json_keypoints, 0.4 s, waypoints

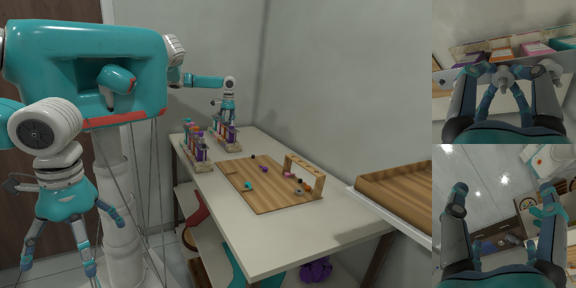R 485 -202 215, 0 0 -100, 0 100 0, 126, tips 0 -73 123, 72 0 123, 0 72 123, -72 0 123. L -41 663 137, -1 0 -100, -96 -27 1, 30, tips 0 23 123, 24 0 123, 0 -21 123, -20 0 123. Base. Camera 867 -232 542, -68 62 -40, 66 75 4
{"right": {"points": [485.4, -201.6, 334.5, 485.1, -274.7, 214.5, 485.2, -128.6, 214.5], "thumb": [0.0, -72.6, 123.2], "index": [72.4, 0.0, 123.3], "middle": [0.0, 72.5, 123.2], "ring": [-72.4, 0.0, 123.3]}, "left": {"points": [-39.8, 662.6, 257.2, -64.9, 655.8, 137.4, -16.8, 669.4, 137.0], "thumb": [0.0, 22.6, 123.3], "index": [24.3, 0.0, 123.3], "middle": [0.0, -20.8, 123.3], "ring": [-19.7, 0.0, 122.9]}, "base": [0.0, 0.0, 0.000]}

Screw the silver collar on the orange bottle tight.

{"right": {"points": [485.1, -201.7, 334.7, 484.9, -274.8, 214.7, 485.0, -128.7, 214.7], "thumb": [0.0, -72.5, 123.2], "index": [72.3, 0.0, 123.3], "middle": [0.0, 72.3, 123.3], "ring": [-72.3, 0.0, 123.3]}, "left": {"points": [-40.1, 661.5, 257.4, -71.1, 653.4, 137.6, -11.4, 669.6, 137.1], "thumb": [0.0, 29.1, 123.2], "index": [30.7, 0.0, 123.5], "middle": [0.0, -29.6, 123.5], "ring": [-29.3, 0.0, 123.0]}, "base": [0.1, 0.0, 0.000]}
